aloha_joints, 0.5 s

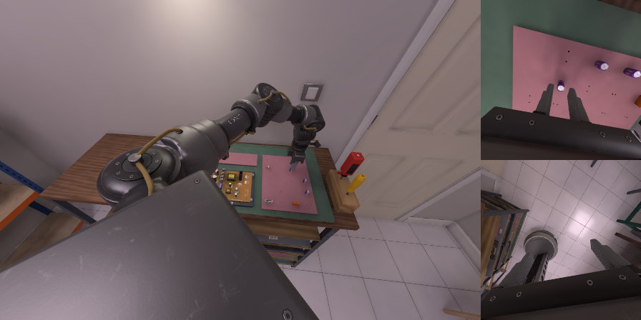R joints -26 136 25 109 -66 35 137, 451 -444 385, 0 0 -100, 0 -100 0, 110. L joints 87 25 -119 53 -63 15 -100, 639 355 65, 0 0 -100, -67 -74 0, 28. Torso joints 842. Base. Head 54 47. Camera 97 65 688, 40 56 -73, 81 -59 0
[1.512, 0.444, -2.076, 0.922, -1.103, 0.267, -1.750, 0.25, -0.446, 2.368, 0.431, 1.904, -1.155, 0.604, 2.390, 1.00, 0.842, 0.000, 0.000, 0.000, 0.942, 0.813]

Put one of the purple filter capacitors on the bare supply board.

[1.462, 0.420, -2.088, 0.864, -1.064, 0.272, -1.764, 0.25, -0.445, 2.367, 0.431, 1.906, -1.155, 0.603, 2.390, 1.00, 0.842, 0.000, 0.000, 0.000, 0.939, 0.813]
